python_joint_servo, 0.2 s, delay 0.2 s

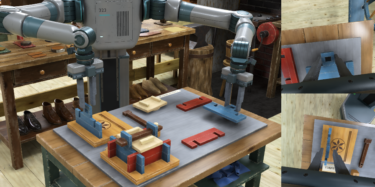R joints 97 37 -100 97 -86 83 -145, 635 -199 148, 0 1 -100, -41 91 0, 36. L joints 80 59 -89 91 86 -83 -30, 615 431 60, -2 -2 -100, 89 45 -2, 48. Torso joints 711. Base. Camera 1962 -328 740, -89 23 -38, 24 97 1
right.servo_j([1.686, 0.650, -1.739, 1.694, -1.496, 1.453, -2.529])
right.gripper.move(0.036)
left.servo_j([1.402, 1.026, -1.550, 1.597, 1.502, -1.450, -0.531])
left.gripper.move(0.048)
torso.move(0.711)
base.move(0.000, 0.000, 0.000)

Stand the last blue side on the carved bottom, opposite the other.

right.servo_j([1.734, 0.640, -1.647, 1.880, -1.530, 1.317, -1.963])
left.servo_j([1.449, 0.899, -1.514, 1.472, 1.762, -1.563, 0.090])
left.gripper.move(0.037)
